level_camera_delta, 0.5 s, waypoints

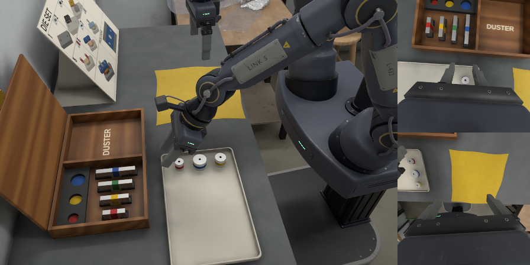R 6 503 814, 0 100 0, -25 0 97, 110. L -74 651 560, -51 86 -7, -13 0 99, 42. Base. Camera 725, 0 72 70, 100 -1 0

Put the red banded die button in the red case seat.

R500500500500500500500 L531514514500500501500 B501499500
